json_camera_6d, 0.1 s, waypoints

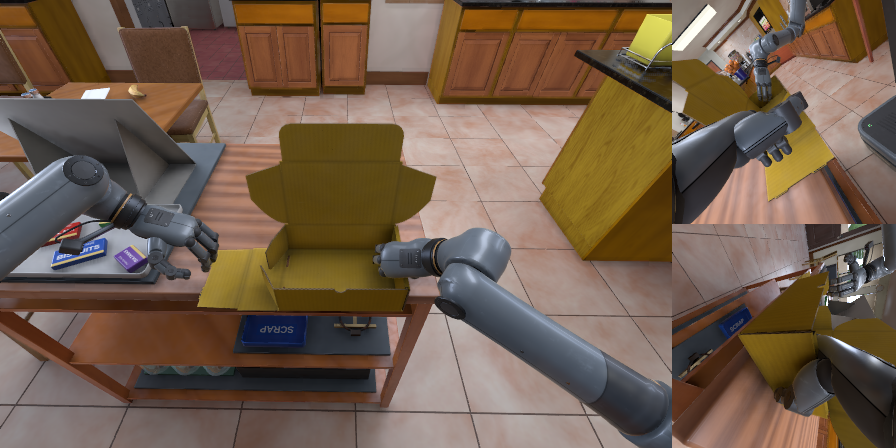R 128 88 651, 11 11 99, -99 0 11, 5, tips 15 36 122, 24 58 124, 6 58 123, -14 58 120. L -276 79 603, 15 69 71, -99 10 10, 0, tips 81 -76 64, 25 -65 125, 6 -65 125, -14 -66 121. Base. Head 0 45. Camera 1397, 0 -71 -71
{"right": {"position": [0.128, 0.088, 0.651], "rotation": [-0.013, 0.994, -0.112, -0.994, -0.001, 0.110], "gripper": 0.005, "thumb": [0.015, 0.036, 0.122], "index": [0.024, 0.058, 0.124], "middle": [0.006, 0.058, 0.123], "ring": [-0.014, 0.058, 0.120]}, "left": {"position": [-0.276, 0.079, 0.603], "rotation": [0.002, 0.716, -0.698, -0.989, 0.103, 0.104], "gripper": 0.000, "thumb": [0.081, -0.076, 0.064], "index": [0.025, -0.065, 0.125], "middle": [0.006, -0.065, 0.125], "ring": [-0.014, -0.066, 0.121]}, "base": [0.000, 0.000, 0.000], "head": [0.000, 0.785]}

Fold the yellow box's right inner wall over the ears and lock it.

{"right": {"position": [0.128, 0.085, 0.648], "rotation": [-0.002, 0.993, -0.116, -0.995, 0.010, 0.102], "gripper": 0.007, "thumb": [0.016, 0.036, 0.122], "index": [0.024, 0.058, 0.124], "middle": [0.006, 0.060, 0.123], "ring": [-0.014, 0.060, 0.120]}, "left": {"position": [-0.276, 0.078, 0.604], "rotation": [-0.005, 0.712, -0.702, -0.989, 0.099, 0.108], "gripper": 0.000, "thumb": [0.081, -0.077, 0.063], "index": [0.025, -0.065, 0.125], "middle": [0.006, -0.065, 0.125], "ring": [-0.014, -0.065, 0.121]}, "base": [0.000, 0.000, 0.000], "head": [-0.001, 0.785]}
